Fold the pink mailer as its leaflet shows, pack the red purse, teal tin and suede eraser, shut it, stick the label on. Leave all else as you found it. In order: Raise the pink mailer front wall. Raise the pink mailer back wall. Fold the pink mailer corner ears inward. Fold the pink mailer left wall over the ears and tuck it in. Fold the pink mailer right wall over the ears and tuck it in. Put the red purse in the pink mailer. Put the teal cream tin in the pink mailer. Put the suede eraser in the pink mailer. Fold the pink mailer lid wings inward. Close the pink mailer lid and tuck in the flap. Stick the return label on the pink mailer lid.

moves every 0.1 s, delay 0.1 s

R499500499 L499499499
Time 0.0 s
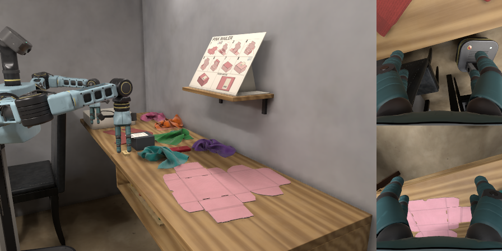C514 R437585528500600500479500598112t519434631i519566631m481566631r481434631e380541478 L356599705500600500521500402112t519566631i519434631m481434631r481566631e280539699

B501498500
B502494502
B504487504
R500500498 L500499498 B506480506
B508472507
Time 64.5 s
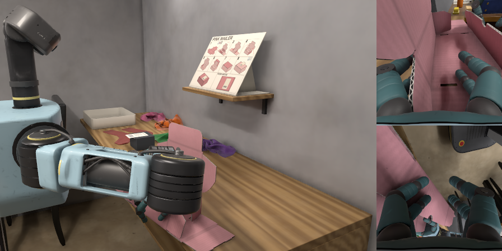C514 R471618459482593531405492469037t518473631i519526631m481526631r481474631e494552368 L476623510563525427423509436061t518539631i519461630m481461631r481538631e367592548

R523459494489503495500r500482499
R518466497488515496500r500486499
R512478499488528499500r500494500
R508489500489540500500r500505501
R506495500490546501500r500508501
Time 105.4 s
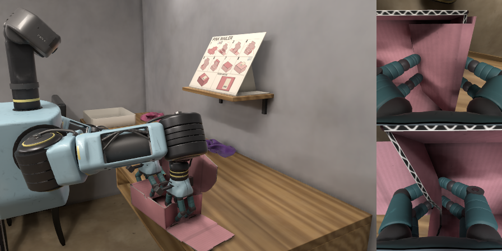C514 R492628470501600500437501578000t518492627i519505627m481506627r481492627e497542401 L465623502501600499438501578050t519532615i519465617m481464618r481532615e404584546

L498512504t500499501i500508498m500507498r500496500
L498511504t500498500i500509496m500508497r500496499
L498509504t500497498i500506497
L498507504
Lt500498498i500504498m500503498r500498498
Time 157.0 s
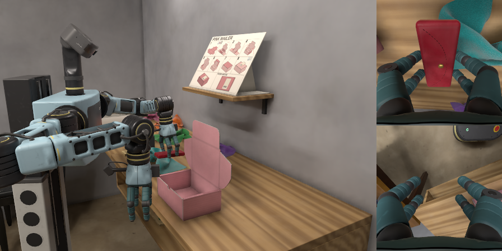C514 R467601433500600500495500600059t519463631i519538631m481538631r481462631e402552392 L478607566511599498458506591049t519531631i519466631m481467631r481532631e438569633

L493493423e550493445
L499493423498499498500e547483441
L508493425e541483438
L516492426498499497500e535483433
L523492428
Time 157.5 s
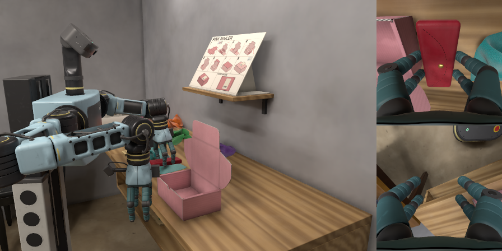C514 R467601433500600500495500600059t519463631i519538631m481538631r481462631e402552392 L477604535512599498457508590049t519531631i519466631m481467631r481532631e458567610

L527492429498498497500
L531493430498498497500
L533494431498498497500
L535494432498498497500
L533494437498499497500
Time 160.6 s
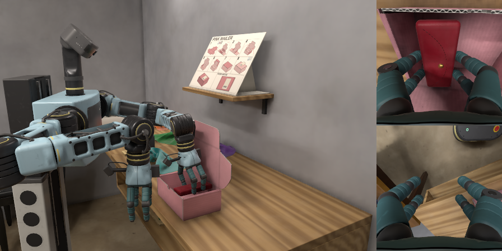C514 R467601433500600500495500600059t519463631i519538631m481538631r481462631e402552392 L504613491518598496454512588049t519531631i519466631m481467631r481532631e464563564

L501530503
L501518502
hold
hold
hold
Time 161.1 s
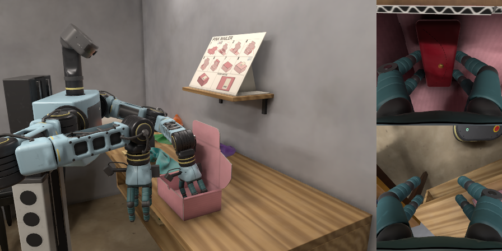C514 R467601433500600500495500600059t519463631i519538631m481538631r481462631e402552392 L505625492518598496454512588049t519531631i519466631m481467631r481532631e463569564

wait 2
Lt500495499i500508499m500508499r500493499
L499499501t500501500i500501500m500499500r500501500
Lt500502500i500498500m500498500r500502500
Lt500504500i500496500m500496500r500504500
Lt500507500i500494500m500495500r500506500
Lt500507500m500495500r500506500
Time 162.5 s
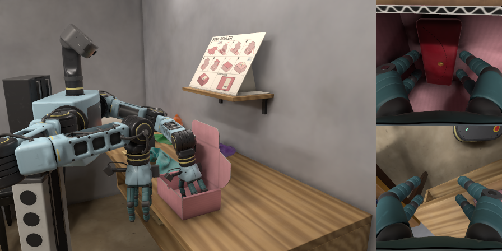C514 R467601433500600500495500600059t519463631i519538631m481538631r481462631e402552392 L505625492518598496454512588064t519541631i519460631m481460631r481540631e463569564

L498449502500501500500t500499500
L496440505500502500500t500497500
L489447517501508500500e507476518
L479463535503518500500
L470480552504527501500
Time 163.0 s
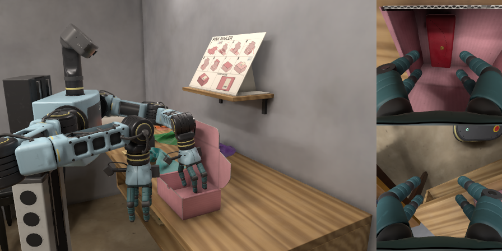C514 R467601433500600500495500600059t519463631i519538631m481538631r481462631e402552392 L504608493518598495456512589064t519540631i519460631m481460631r481540631e465562567

L464491563504532501500
L462498568505535502500
L461502569505536502500
L462504570506538502500
L465506571506539502500
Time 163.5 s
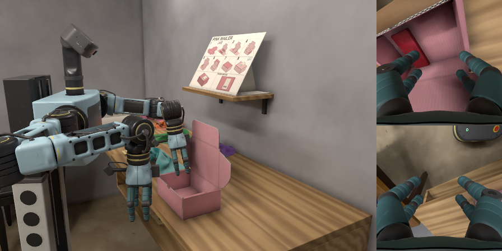C514 R467601433500600500495500600059t519463631i519538631m481538631r481462631e402552392 L491603515516599493495508600063t519540631i519460631m481460631r481540631e465562592

L469508571506539503500e470499568
L474510571506540504500
L478511570506540504500
L482511569506540504500
L485511568506540504500
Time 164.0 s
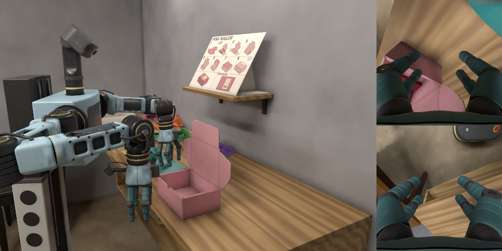C514 R467601433500600500495500600059t519463631i519538631m481538631r481462631e402552392 L480606542510599493546501589063t519540631i519460631m481460631r481540631e453562619

L487511567506540504500
L489512567506540504500
L489512566505541504500
L491510556505534504500
L493507538503523503500
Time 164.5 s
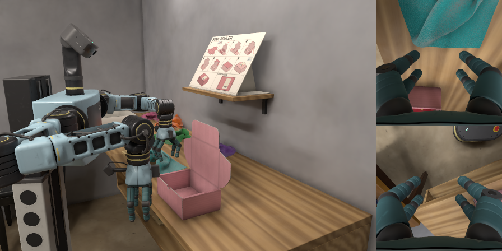C514 R467601433500600500495500600059t519463631i519538631m481538631r481462631e402552392 L476610569503600497585499552063t519540631i519460631m481460631r481540631e435561636

L496504520502512502500
hold
hold
hold
hold
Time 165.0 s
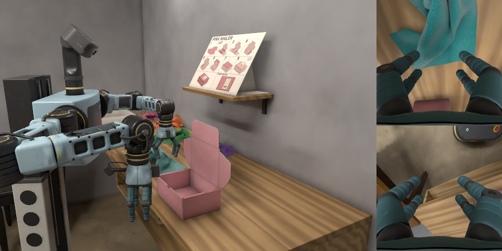C514 R467601433500600500495500600059t519463631i519538631m481538631r481462631e402552392 L474612578500600500594501533063t519540631i519460631m481460631r481540631e429560640

hold
hold
hold
L499500499
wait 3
L498505502t500506500i500494500m500494500r500506500
L497510504t500518500i500482500m500482500r500518500
L496515506t500525500i500473499m500474499r500526500
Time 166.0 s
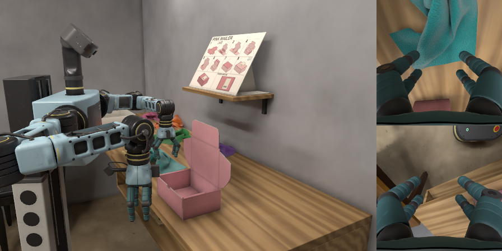C514 R467601433500600500495500600059t519463631i519538631m481538631r481462631e402552392 L474612578500600500594501534063t519540631i519460631m481460631r481540631e429560640

L496517506t500520499i500477498m500477498r500523499
L496520506t500512498r500514498
L497523505
L498526503
L498527502
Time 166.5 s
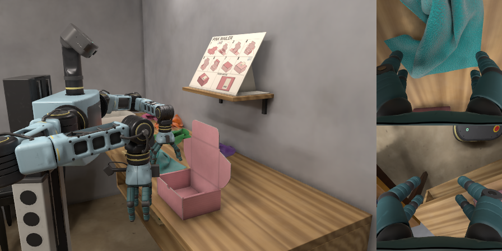C514 R467601433500600500495500600059t519463631i519538631m481538631r481462631e402552392 L473619580500600500594501534112t519567630i519433630m481433630r481567630e426562641

L498523500
L499517500
L499509500
hold
hold
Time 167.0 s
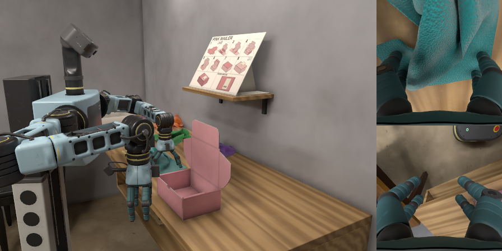C514 R467601433500600500495500600059t519463631i519538631m481538631r481462631e402552392 L473628580500600500594500533112t519568630i519432630m481432630r481569630e426565641

L499502501500500500500
Li500499500
hold
L500502502500499500500
L505502507500492500500
L511502513500485500500
L515502518500478500500
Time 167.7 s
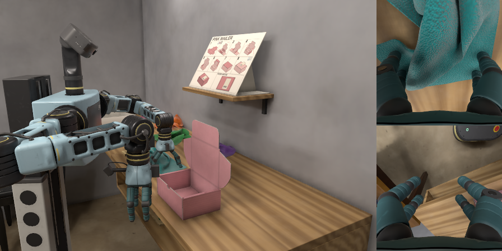C514 R467601433500600500495500600059t519463631i519538631m481538631r481462631e402552392 L473628581500600500594500535112t519569630i519430629m481430629r481569629e426565641

L516501521500475500500i500502501m500502501r500499501
L515502523500474500500
L513502524500474501500i500503501
L511502525500474501500m500503501
L510502527500473500500
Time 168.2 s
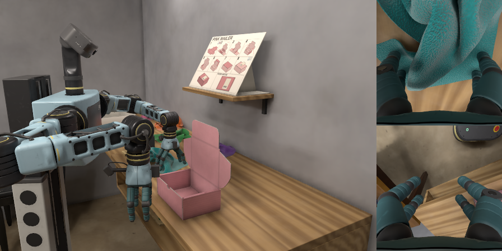C514 R467601433500600500495500600059t519463631i519538631m481538631r481462631e402552392 L479628588500600500579500562112t518569630i519430629m481430629r481569630e425564641

L509502527500474500500m500503501
L506502526500475500500i500502501r500498500
L504502520500482500500
L501502512500489500500r500498501
Li500503502r500498501
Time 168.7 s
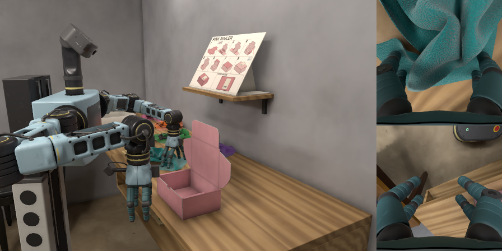C514 R467601433500600500495500600059t519463631i519538631m481538631r481462631e402552392 L482628597500600500554500584112t518569630i519431629m481431629r481569630e421563643

Lm500503502
Lt500499501
Li500504502
L499500502i500504501
L499489502
L499475502i500504501
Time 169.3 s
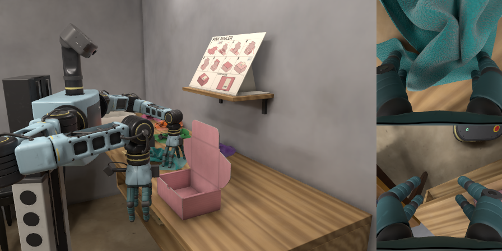C514 R467601433500600500495500600059t519463631i519538631m481538631r481462631e402552392 L483628598500600500551500586112t518568630i519432630m481431630r481568630e421563643

L498460505500498500500i500501500m500501500r500500499
L495453510500495500500t500501499i500498499m500499499r500501499
L490461528500487499500m500498499
L483475548500478498500r500501500
L478487564499471497500
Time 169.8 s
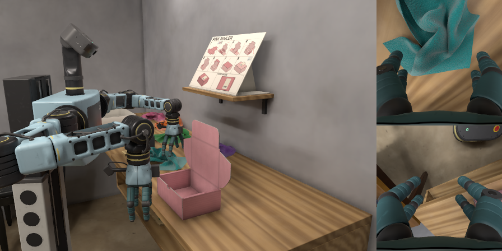C514 R467601433500600500495500600059t519463631i519538631m481538631r481462631e402552392 L481614603501600500544499590112t518569630i519433630m481432630r481568629e418559644

L475492571499468497500i500499500
L475493573500466497500
L475494573500466497500
L475494574500466497500
L474494574500466497500e461488496
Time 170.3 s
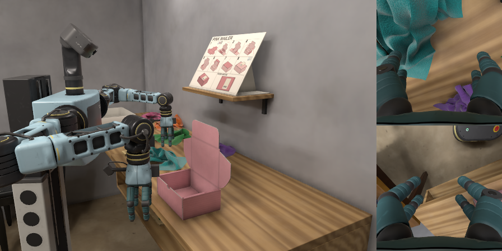C514 R467601433500600500495500600059t519463631i519538631m481538631r481462631e402552392 L472611631505600500502500600112t518569629i519431630m481432630r481568630e397551648

L474494574500466497500
L474494573501466497500
L474495573501466497500
L473495573501466497500
L473495573500465497500
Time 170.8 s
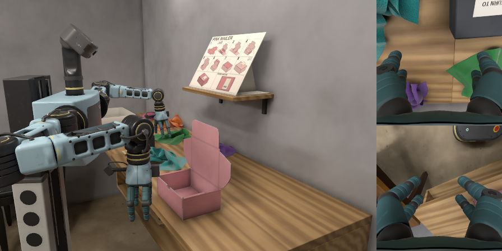C514 R467601434500600500495500600059t519463631i519538631m481538631r481462631e402552392 L463609660509600503457501590112t518569629i519431630m481432630r481568630e384547646

L472495573500465497500
L472496573500465497500
L473497569501467497500
L479498552501474497500
L486498533501483498500
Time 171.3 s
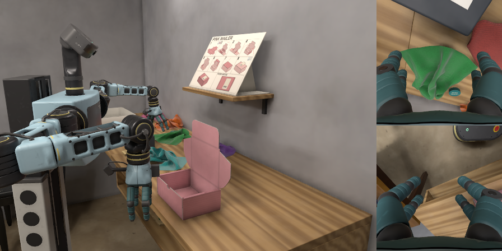C514 R467601434500600500495500600059t519463631i519538631m481538631r481462631e402552392 L453607686511599505423505564112t518569629i519431630m481432630r481568630e381546645

L493499516
hold
L499499501501499500500
hold
hold
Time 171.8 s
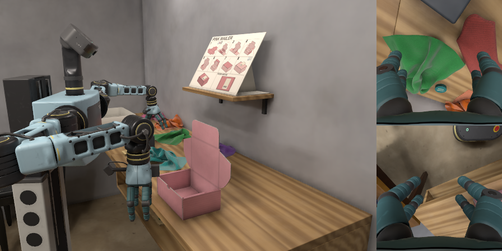C514 R467601434500600500495500600059t519463631i519538631m481538631r481462631e402552392 L450607695511599508415506552112t518569629i519431630m481432630r481568630e382546645

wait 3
L500499499
hold
hold
B499503498
B496512493
B492526485
B488540477
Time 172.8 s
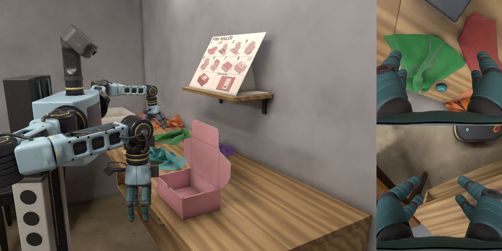C514 R466601434500600500496500600059t519463631i519538631m481538631r481462631e401552394 L451606695511599508415505553112t518569629i519431630m481432630r481568630e383546647

B486550471
B484556468
B483558467
L500499498 B484556468
B486551471
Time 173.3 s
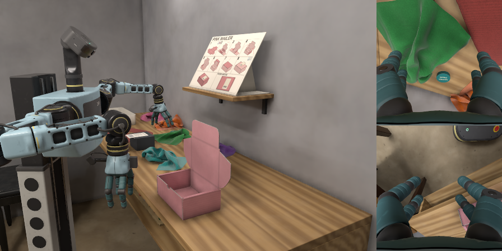C514 R448601452500600500506500600059t519463631i519538631m481538631r481462631e379552418 L460607714512599507421505561112t518569629i519431630m481432630r481568630e387546672

B488542476
B491529483
B495515491
hold
hold
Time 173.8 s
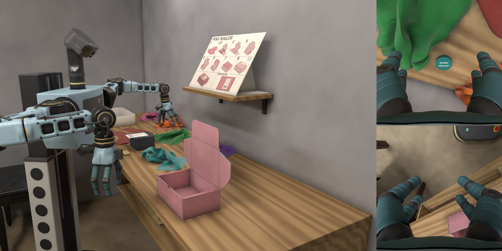C514 R436600467500600499514500599059t519463631i519538631m481538631r481462631e365552438 L468608727513599505426506567112t518569629i519431630m481432630r481568630e392546690

hold
hold
hold
hold
hold
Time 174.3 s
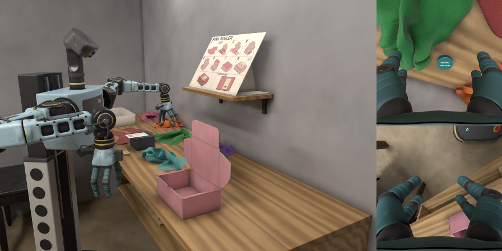C514 R436601466500600500514500599059t519463631i519538631m481538631r481462631e365552438 L468607726512599506426505567112t518569629i519431630m481432630r481568630e392546690

hold
L504503508500488501500t500494501i500508501m500509501r500494501
L509507517501476501500t500488501i500513501m500513501r500489501
L514513524501466502500t500489501i500510501m500512501r500489501
L516518527502461502500t500487500i500512500m500512500r500487500
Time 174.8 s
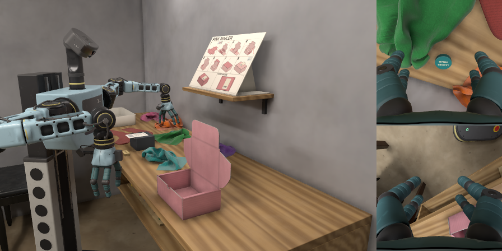C514 R436601466500600500514500599059t519463631i519538631m481538631r481462631e365552438 L469608728511599507420505560109t518563631i519438631m481438631r481563631e395547690

L517525527503460503500t500487500i500512500m500511500r500487500
L516529525503462503500t500487500i500512500m500511500r500488500
L511524517503472503500t500487500i500512500m500511500r500488500
L506515509t500494500i500510500m500510500r500495500
Lt500495500i500505500m500504500r500495500
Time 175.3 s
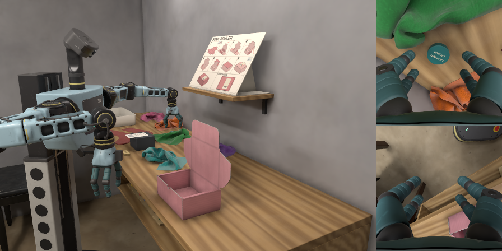C514 R436601466500600500514500599059t519463631i519538631m481538631r481462631e365552438 L476617738502599512401500514072t518543631i519455631m481455631r481545631e411554689

Lt500499500i500500499m500500499r500499500
L499499500t500495500i500505500m500505500r500493500
Lt500499500i500502500m500503500r500496500
L499501500t500496500i500506500m500506500r500494500
L499513500t500501500i500501500m500501500r500499500
